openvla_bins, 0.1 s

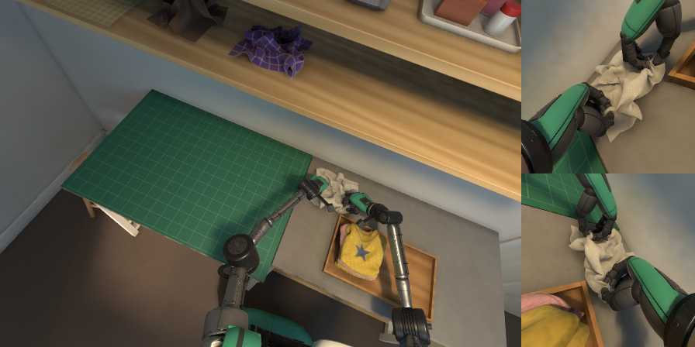R 376 149 1110, -15 41 90, -37 -87 34, 9, tips 17 40 120, 20 63 124, 4 66 124, -12 66 122, -28 68 109. L 243 89 1124, -6 44 90, -72 61 -34, 5, tips 17 -44 118, 20 -61 123, 4 -67 124, -13 -69 121, -27 -71 109. Base. Camera 1007, 12 -48 -87

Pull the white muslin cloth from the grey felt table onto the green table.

128 129 129 128 128 128 39 128 127 129 128 128 128 128 128 128 128 128 128 128 127 128 128 129 129 128 128 128 73 128 127 128 128 129 128 128 128 128 128 128 128 128 128 128 128 128 128
